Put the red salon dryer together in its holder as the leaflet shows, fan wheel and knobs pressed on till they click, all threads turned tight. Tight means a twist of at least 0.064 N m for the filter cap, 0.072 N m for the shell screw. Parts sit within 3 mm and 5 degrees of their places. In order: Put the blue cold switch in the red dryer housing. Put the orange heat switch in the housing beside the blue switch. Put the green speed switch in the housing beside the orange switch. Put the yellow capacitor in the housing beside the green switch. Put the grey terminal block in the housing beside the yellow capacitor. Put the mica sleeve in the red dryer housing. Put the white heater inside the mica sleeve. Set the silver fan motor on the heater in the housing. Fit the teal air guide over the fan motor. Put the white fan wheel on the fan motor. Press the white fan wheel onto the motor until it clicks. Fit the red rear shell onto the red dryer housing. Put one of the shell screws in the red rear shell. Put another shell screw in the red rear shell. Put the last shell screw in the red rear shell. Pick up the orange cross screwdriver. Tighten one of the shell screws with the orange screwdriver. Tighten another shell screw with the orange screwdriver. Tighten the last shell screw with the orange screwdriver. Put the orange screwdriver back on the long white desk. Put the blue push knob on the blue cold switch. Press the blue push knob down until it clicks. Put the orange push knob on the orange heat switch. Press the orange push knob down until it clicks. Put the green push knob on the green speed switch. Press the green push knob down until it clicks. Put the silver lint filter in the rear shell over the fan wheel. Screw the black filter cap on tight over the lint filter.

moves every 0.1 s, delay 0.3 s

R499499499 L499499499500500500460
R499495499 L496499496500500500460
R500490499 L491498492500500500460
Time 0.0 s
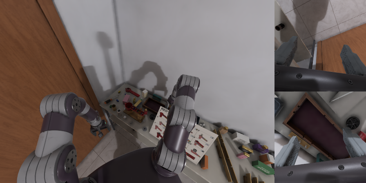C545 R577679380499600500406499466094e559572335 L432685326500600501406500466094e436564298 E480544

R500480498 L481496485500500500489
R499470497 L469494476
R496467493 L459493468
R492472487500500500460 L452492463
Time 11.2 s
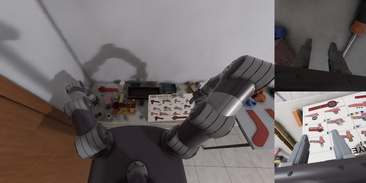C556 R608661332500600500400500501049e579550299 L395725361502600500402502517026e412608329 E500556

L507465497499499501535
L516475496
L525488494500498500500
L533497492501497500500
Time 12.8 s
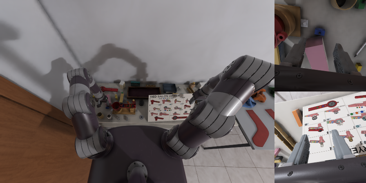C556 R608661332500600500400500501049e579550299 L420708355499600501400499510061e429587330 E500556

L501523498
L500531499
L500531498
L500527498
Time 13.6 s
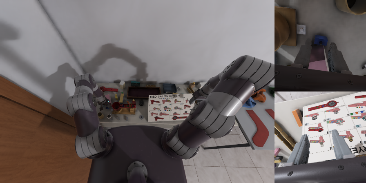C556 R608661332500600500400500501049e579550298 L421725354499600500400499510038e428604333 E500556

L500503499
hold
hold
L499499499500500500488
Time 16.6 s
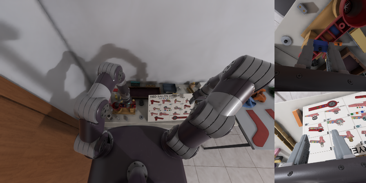C556 R607661332500600500400500501049e579550299 L487698344499600501462498593031e478575323 E500556

L535502493500517499500
L523501495500511499500
L514501497500507499500
L506500498
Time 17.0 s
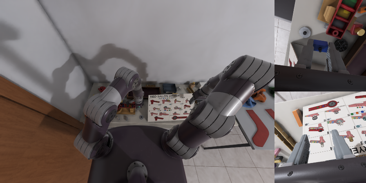C556 R607661332500600500400500501049e578550299 L506699341500600501492498600031e491578318 E500556

hold
hold
hold
hold
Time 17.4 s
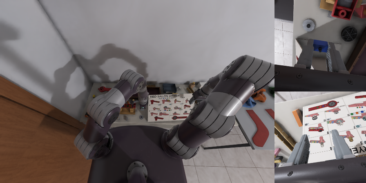C556 R607661332500600500400500501049e578550299 L512699340500600501501499600031e494579317 E500556

hold
hold
R498499499
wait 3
R499496499e501498501 L499497499e501497502
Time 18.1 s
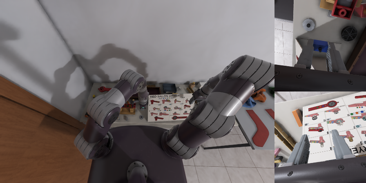C556 R607661332500600500400500501049e578550299 L512699340500600501501499600031e494579317 E500556

R499490499e501491501 L499491499e501491502
R499484499e501485501 L499484499e500485501
R499483498e501484501 L498483498e500483501
R499486498e501487501 L498486499e500487501
hold
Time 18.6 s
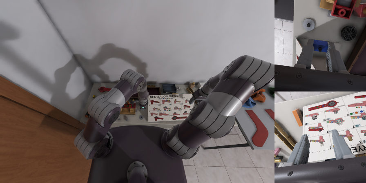C556 R607661332500600500400500501049e578549299 L511700340500600501501499600031e494578317 E500556

hold
hold
hold
L499499498
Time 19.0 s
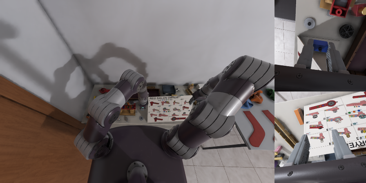C556 R607662332500600500400500501049e579550299 L511700340500600501501499600031e494580318 E500556

B500501500
B501509499
B504522498
B506535497
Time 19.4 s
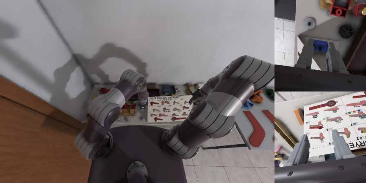C556 R607661332500600500400500501049e578550299 L511700340500600501501499600031e494579317 E500556

B508546497
L495499500 B509554496
B510557495
B509557495
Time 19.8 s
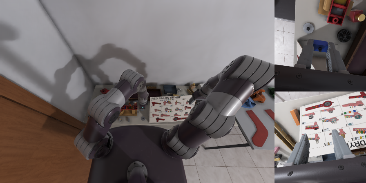C556 R605662332499600500400499501049e572549300 L509700340500600501501499600031e488579318 E500556

B509552496
B508544497
B506534498
B503521498
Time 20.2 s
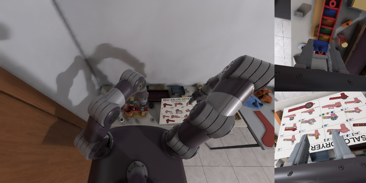C556 R608661332500600500400500501049e580550299 L512700340501600501501499600031e495579317 E500556

hold
hold
hold
hold
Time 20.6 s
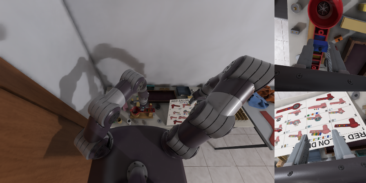C557 R608661332500600500400500501049e581550298 L513700339501600501501499600031e496579317 E500556

hold
hold
hold
hold
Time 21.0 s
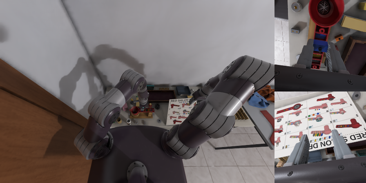C556 R607662332499600500400499501049e577550299 L511700340500600501501499600031e493579318 E500556

hold
hold
L499495499
L498492499
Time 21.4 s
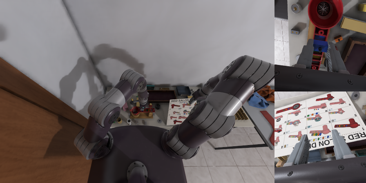C556 R607661332500600500400500501049e579550299 L512700340500600501501499600031e494579317 E500556

hold
L499501499
L500510499
L500516500
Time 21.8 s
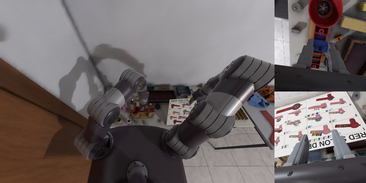C556 R607661332500600500400500501049e579550299 L511698340501600501501499600031e493578317 E500556

L499514500
L499509499
L499505498
hold
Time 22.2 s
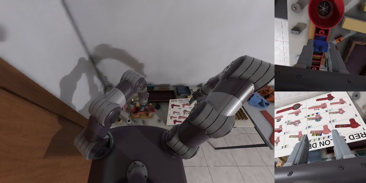C556 R607661332500600500400500501049e579550299 L511703340500600501501499600031e494583318 E500556

hold
hold
L500501500
L500503500
